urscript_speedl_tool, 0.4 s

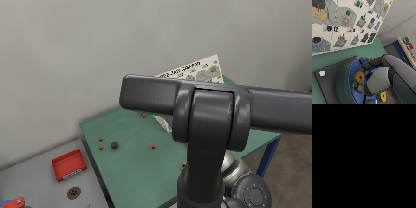R 133 757 737, 0 100 -1, 65 0 76, 24, tips 13 21 105, 20 56 106, 5 59 105, -8 34 55. Base. Camera 1721, -3 64 77, 100 5 0

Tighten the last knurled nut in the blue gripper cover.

speedl(in_tool([0.000, 0.003, 0.001, 0.00, -0.01, 0.63]), a=5)
rq_move(239)
set_thumb([0.003, 0.027, -0.009])
set_index([-0.004, -0.014, -0.006])
set_middle([0.001, -0.019, -0.003])
set_ring([0.000, 0.000, -0.005])
set_base([0.000, 0.000, 0.000])
